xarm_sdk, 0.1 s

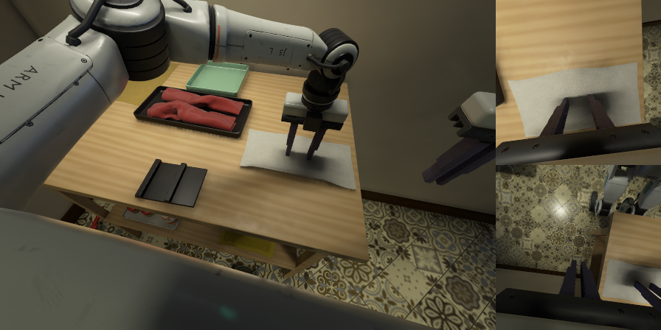R 429 -295 103, 0 0 -100, -1 100 0, 11. L 502 -36 13, 0 0 -100, 1 -100 0, 47. Base. Head 14 54. Camera 140 18 423, 57 14 -81, 25 -97 0
right.set_servo_cartesian([429.2, -294.5, 103.4, 180.0, 0.1, -179.4])
right.set_gripper_position(73)
left.set_servo_cartesian([502.0, -36.0, 13.4, 180.0, 0.1, 0.8])
left.set_gripper_position(312)
base.move(0.0, 0.0, 0.0)
head.move(14.4, 54.3)

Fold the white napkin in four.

right.set_servo_cartesian([429.9, -294.6, 103.1, 179.9, 0.1, -179.4])
left.set_servo_cartesian([502.1, -36.0, 8.4, 180.1, 0.2, 0.7])
left.set_gripper_position(265)
